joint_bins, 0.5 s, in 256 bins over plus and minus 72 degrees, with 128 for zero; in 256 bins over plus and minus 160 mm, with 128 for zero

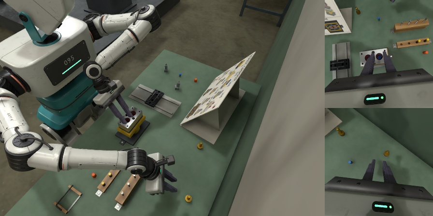R joints 96 21 -113 60 -77 47 7, 699 -122 71, 41 23 -88, 50 -87 0, 28. L joints 111 11 -104 125 -105 82 116, 384 8 131, 47 0 -88, 0 -100 0, 31. Torso joints 372. Base. Camera 781 -351 882, -31 52 -80, 86 52 1

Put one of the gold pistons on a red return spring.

132 124 121 124 125 118 143 55 134 142 134 131 142 128 95 77 128 128 128 128
